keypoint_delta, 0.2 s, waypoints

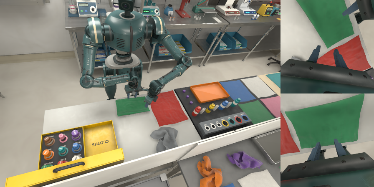R 48 895 684, 2 100 -6, -95 0 -30, 44. L 165 855 603, -5 100 6, 49 -2 87, 44. Base. Camera 961, 10 77 63, 99 -13 0

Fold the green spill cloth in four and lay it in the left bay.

R500505502501500497501500497 L494507487506499499490499510 B500500500
